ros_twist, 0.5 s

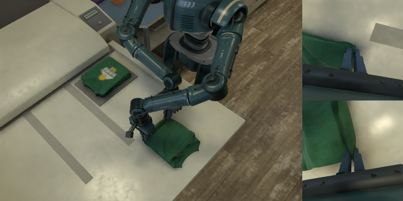R 398 198 922, 26 10 -96, 0 -99 -10, 8. L 539 197 921, -1 10 -100, 1 -100 -10, 8. Base. Camera 927 696 2040, -39 -45 -80, -71 70 -5

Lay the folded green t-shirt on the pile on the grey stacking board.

right_twist: {linear: {x: 0.001, y: 0.002, z: 0.002}, angular: {x: 0.01, y: -0.01, z: 0.00}}
right_gripper: {position: 0.005}
left_twist: {linear: {x: 0.001, y: 0.002, z: 0.003}, angular: {x: 0.00, y: 0.00, z: 0.00}}
left_gripper: {position: 0.005}
cmd_vel: {linear: {x: 0.000, y: 0.000}, angular: {z: 0.000}}
